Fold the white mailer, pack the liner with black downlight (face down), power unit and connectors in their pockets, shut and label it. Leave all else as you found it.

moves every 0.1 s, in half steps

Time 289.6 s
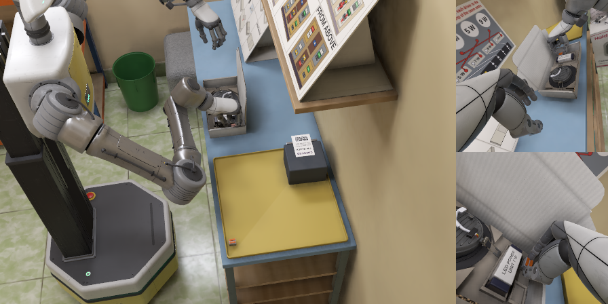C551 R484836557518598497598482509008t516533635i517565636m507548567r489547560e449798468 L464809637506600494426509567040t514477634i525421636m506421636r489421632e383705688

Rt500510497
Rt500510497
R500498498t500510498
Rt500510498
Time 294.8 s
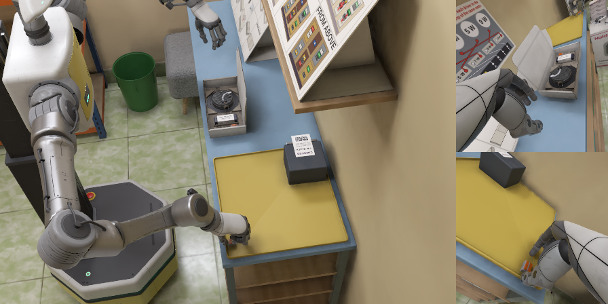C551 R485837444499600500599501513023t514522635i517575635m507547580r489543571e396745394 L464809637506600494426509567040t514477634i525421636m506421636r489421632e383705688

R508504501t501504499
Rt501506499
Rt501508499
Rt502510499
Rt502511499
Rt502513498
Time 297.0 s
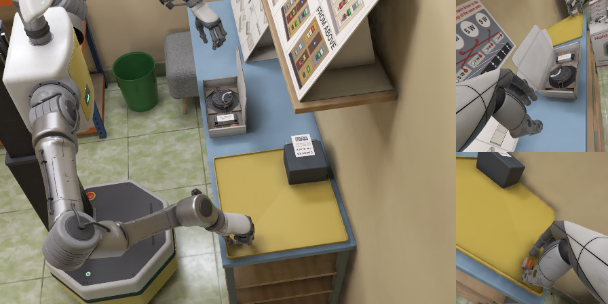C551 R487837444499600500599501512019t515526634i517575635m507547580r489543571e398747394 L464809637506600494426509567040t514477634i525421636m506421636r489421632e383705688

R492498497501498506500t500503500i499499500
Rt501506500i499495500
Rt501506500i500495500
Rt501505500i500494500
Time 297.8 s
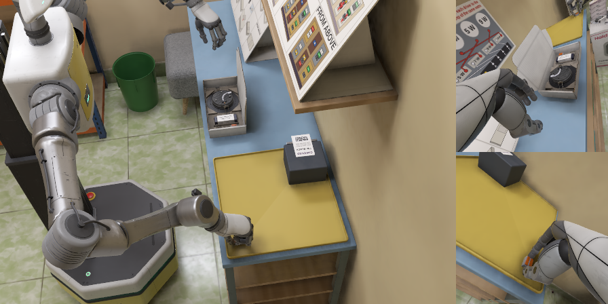C551 R487837443497600500599503513008t516533634i517568636m507547580r489543571e398746394 L464809637506600494426509567040t514477634i525421636m506421636r489421632e383705688

Rt501509497i501491497m500500497r500500497
Rt501509498m500500496
Rt501509498r500500497
Rt501508498m500500497r500500497
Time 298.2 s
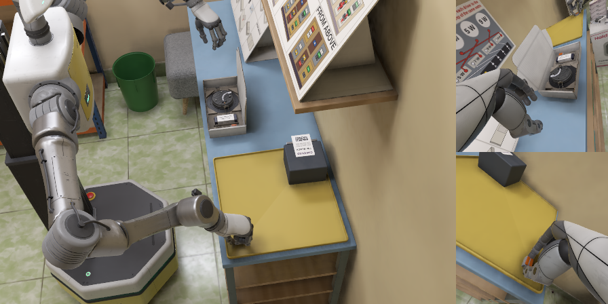C551 R487837443497600500599503513007t516534634i517567635m507547576r489543568e398746394 L464809637506600494426509567040t514477634i525421636m506421636r489421632e383705688

Rt501508498m500500497r500500497
Rt501508498m500500497r500500497
Rt501508498m500500497r500501497
hold
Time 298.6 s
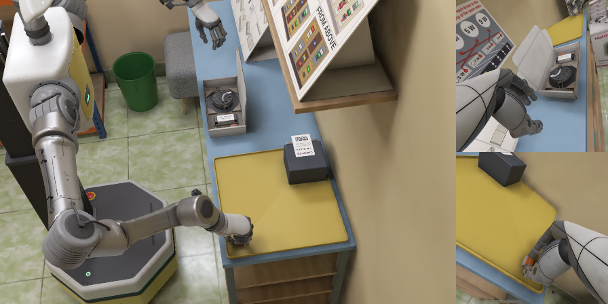C551 R487837443497600500599503513007t516534634i517567635m507547573r489544564e398746394 L464809637506600494426509567040t514477634i525421636m506421636r489421632e383705688

Rt501508498m500500497r500501497
R498492500
R498484500t501508498m500500497r500501498
R498478500
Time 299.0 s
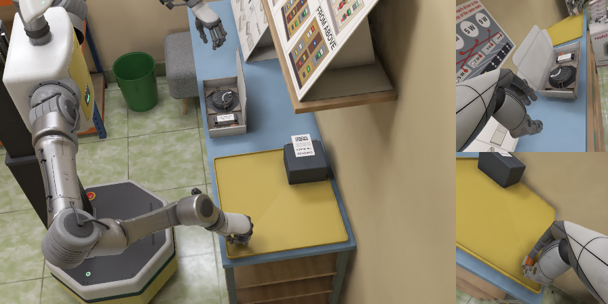C551 R487835443497600500599503513007t516534634i517567635m507547569r489545561e398745394 L464809637506600494426509567040t514477634i525421636m506421636r489421632e383705688

R496474500t501508498m500501498r500502499
R498472500
R498474500
R498482500
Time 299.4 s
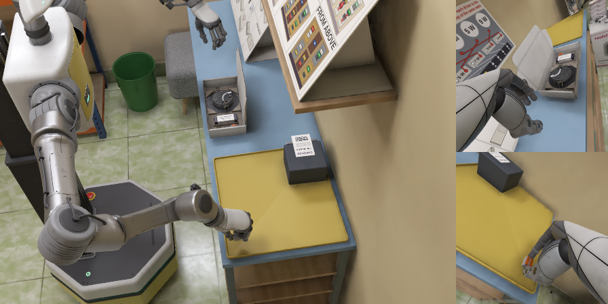C551 R486830443497600500599503513007t516534634i517567635m507548568r489547560e397740394 L464809637506600494426509567040t514477634i525421636m506421636r489421632e383705688

hold
R498498500500500502500
hold
hold
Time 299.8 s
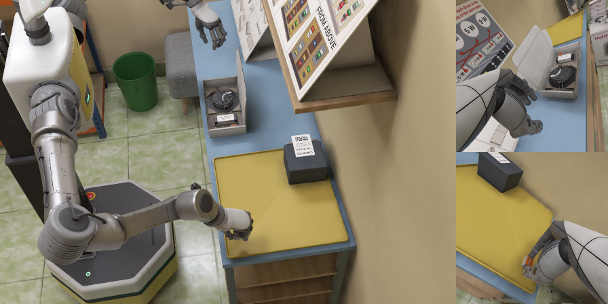C551 R486830443496600500599504513007t516534634i517567635m507548568r489547560e397740394 L464809637506600494426509567040t514477634i525421636m506421636r489421632e383705688

R495488531498500500500
R494480563e523514506
R490474591496502500500
R490472605
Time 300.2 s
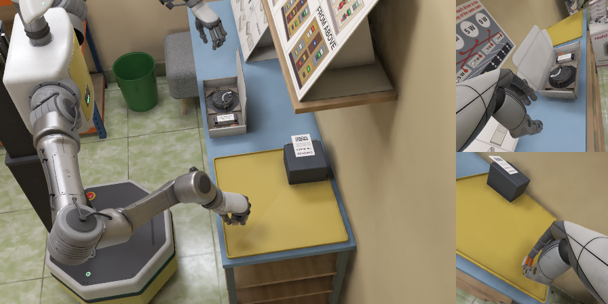C551 R485827454496600498599504513007t516534634i517567635m507548568r489547560e401743395 L464809637506600494426509567040t514477634i525421636m506421636r489421632e383705687

R489474616496500500500
R489478620496500500500
R489486620496502502500
R489490620496502502500e591574556
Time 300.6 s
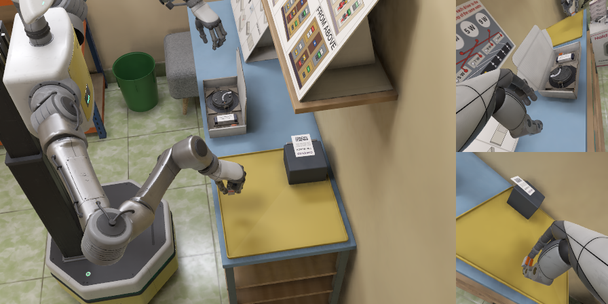C551 R482823481495600496599505511007t516534634i517567635m507548568r489547560e414756401 L464809637506600494426509567040t514477634i525421636m506421636r489421632e383705687

R487494620496500502500e595570568
R487494620496500500500e596566580
R487496620496502500500
R489494620496502500500
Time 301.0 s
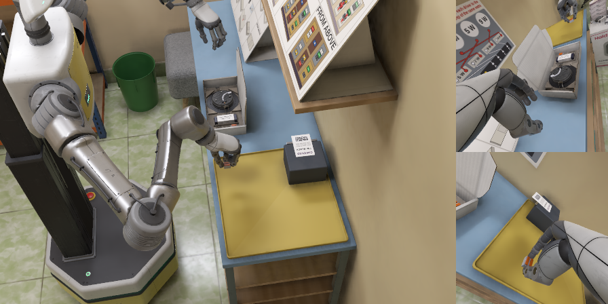C551 R479822506495600493599506510007t516534634i517567635m507548568r489547560e433770417 L464809637506600494426509567040t514477634i525421636m506421636r489421632e383705688

R489494620496500502500
R487496620496500502500e581540619
R487496620496502500500e576528626
R485496618496502500500
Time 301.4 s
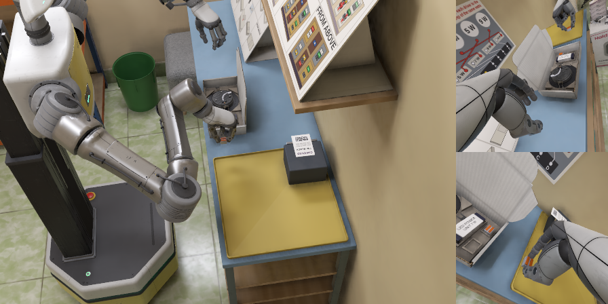C551 R476821531494599490599507509007t516534634i517567635m507548568r489547560e449779442 L464809637506600494426509567040t514477634i525421636m506421636r489421632e383705688

R483496618496500502500e560504627
R482502614496500502500e559470621
R485520594e549454598
R488540567498500500500e533464571
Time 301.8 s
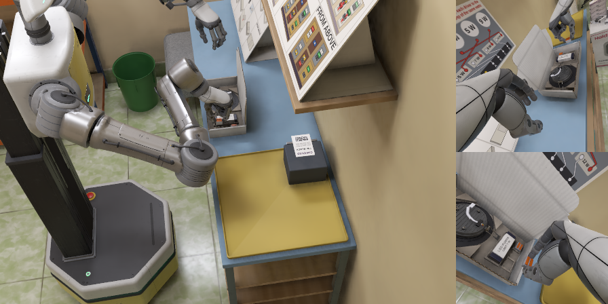C551 R473823552493599487599508508007t516534634i517567635m507548568r489547560e461776467 L464810638506600494426509567040t514477634i525421636m506421636r489421632e383705688

R493550533e512492539
R497546510502500500500e497512512
R498530498
R498510496
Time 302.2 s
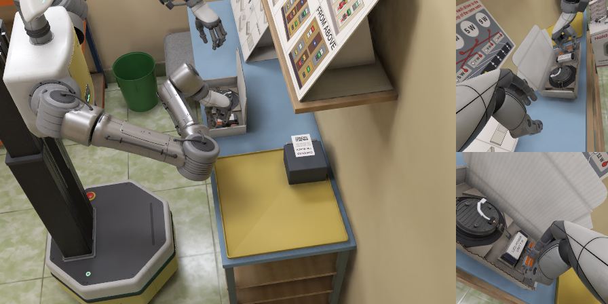C551 R472832556493599487599508508007t516534634i517567635m507548568r489547560e461776473 L464809637506600494426509567040t514477634i525421636m506421636r489421632e383705688

hold
hold
hold
hold
R500498496
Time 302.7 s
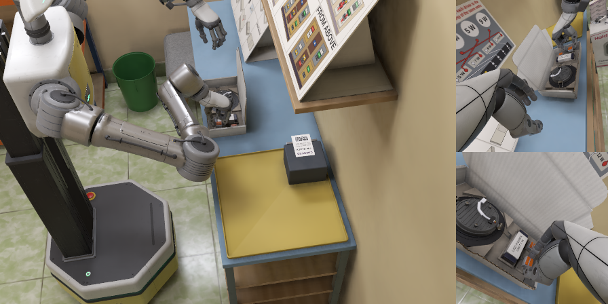C551 R472832556493599487599508508007t516534634i517567635m507548568r489547560e461776472 L464809637506600494426509567040t514477634i525421636m506421636r489421632e383705688

R499498494
hold
hold
hold
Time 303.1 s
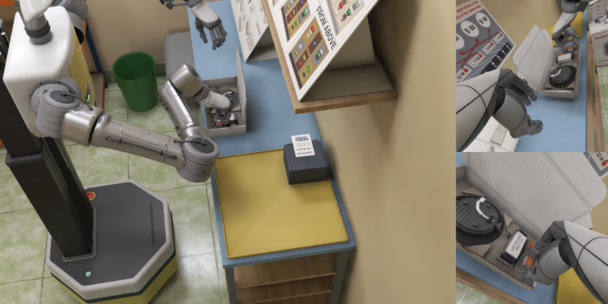C551 R472832556493599487599508508007t516534634i517567635m507548568r489547560e461776472 L464809637506600494426509567040t514477634i525421636m506421636r489421632e383705688

R498504500488500499500
R496510502476498498500e517476551
R497512506470498497500e524456566
R499510506472498497500e522452564
